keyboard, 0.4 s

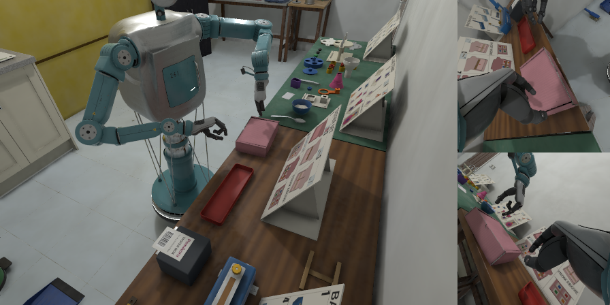R -40 657 878, 68 73 1, 72 -67 17, 2, tips 16 34 122, 16 59 123, 6 44 73. L 135 650 1069, 17 97 19, 9 -21 97, 29, tips 15 -16 124, 15 -77 126, 7 -44 74. Base. Camera 772, -2 65 76, 100 2 0

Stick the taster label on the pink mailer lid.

R> a48 f14 s70 k24 q4 j2 z9 thumb -2 -21 7 index -3 19 7 middle 0 0 3 L> d19 r5 s10 k1 q9 j9
